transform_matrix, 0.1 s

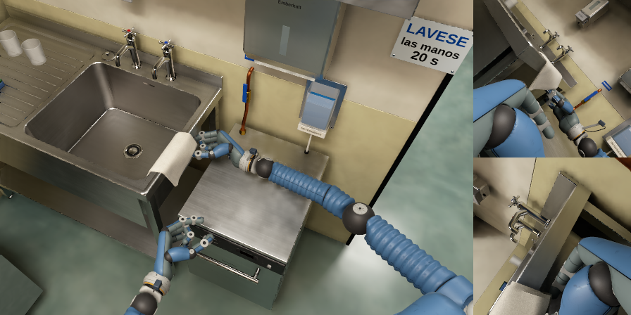R 1003 233 95, 17 99 -4, 98 -17 -5, 17, tips 26 45 198, 28 105 200, 11 70 119, -19 64 107. L 635 302 93, 17 -98 -9, -98 -17 0, 28, tips 26 -37 198, 27 -113 200, 11 -70 120, -18 -65 107. Camera 28 428 1335, 56 -23 -80, -35 -94 2
right matrix: 0.054 0.984 0.167 1.003 0.028 -0.169 0.985 0.233 0.998 -0.048 -0.037 0.095; gripper: 0.017; thumb: 0.026 0.045 0.198; index: 0.028 0.105 0.200; middle: 0.011 0.070 0.119; ring: -0.019 0.064 0.107
left matrix: 0.014 -0.985 0.173 0.635 -0.087 -0.174 -0.981 0.302 0.996 -0.001 -0.088 0.093; gripper: 0.028; thumb: 0.026 -0.037 0.198; index: 0.027 -0.113 0.200; middle: 0.011 -0.070 0.120; ring: -0.018 -0.065 0.107

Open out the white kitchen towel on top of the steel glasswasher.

right matrix: 0.043 0.985 0.167 1.002 0.023 -0.168 0.986 0.233 0.999 -0.038 -0.030 0.099; index: 0.028 0.106 0.200
left matrix: 0.014 -0.985 0.173 0.635 -0.088 -0.174 -0.981 0.302 0.996 -0.002 -0.089 0.094; ring: -0.018 -0.064 0.107
